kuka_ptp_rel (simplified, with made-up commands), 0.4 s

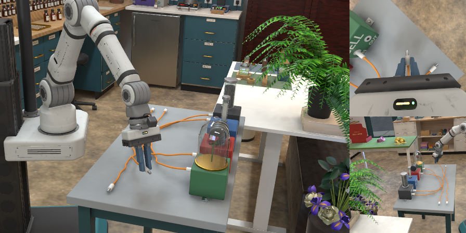R joints 56 27 102 -4 34 9, 383 -499 79, 14 -27 -95, -89 -46 1, 12. Torso joints 362. Camera 290 -1605 687, 14 92 -37, 99 -13 6

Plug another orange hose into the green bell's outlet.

PTP_REL {A1 -0.85, A2 5.24, A3 -6.79, A4 13.24, A5 3.14, A6 -34.29}
GRIP(0.4)
